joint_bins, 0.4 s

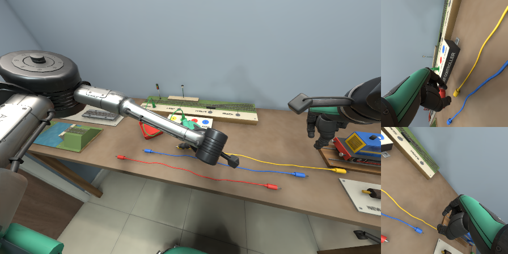R joints 74 57 -47 129 50 -105 48, 482 -225 141, -4 -24 -97, 100 -1 -4, 13, tips 15 27 124, 15 67 126, 6 44 74, -10 40 66, -22 39 59. L joints 115 29 -116 122 47 -107 82, 478 151 46, 6 65 -76, -100 -1 -9, 9, tips 14 -30 124, 16 -64 126, 6 -43 74, -10 -40 66, -22 -39 60. Torso joints 169. Base. Head 15 31. Camera 184 23 416, 70 22 -68, 25 -97 -6

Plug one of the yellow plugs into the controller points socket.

128 128 128 128 128 128 128 35 128 128 128 128 128 128 128 128 128 128 128 128 128 128 128 115 125 118 123 111 135 135 23 128 128 128 128 128 128 128 128 128 128 128 128 128 128 128 128 128 128 128 128 128
